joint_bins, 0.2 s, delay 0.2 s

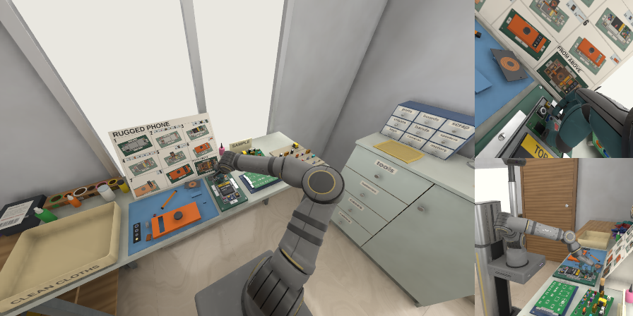R joints 74 51 85 112 -82 43 47, 530 -46 869, 0 0 -100, 100 -2 0, 5, tips 14 27 90, 15 52 92, 5 36 61. Torso joints 449. Base. Camera 16 119 1432, 69 -35 -63, -46 -89 0

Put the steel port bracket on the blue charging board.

129 127 132 126 132 131 125 21 128 128 128 128 129 128 128 128 128 128 128 128 128
